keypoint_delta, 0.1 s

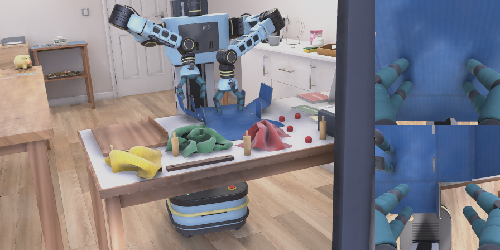R -8 420 1878, 6 93 -36, -98 -1 -17, 75, tips 19 -46 131, 19 46 131, -19 46 131, -19 -45 131. L 143 474 1829, 0 100 0, -98 0 -18, 76, tips 18 46 131, 19 -46 131, -19 -46 131, -19 46 131. Base. Camera 491, -2 28 96, 100 7 0

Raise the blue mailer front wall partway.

R501505499504500500495500499t500500500i500500500m500501500r500500500 L502513501504499502495499500t500500500i500500500m500500500r500500500 B500500500
